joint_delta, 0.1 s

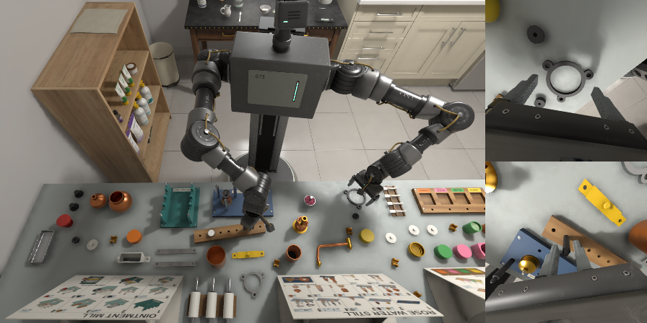R joints 93 -1 -118 75 -64 10 108, 552 -34 80, 0 0 -100, 87 -50 0, 28. L joints 90 69 -121 123 -63 -17 87, 344 433 45, 0 0 -100, -80 -60 0, 104. Torso joints 728. Base. Camera 911 -43 1090, -54 -6 -84, -12 99 1

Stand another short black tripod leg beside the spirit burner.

R501499500499499501500472 B500500500
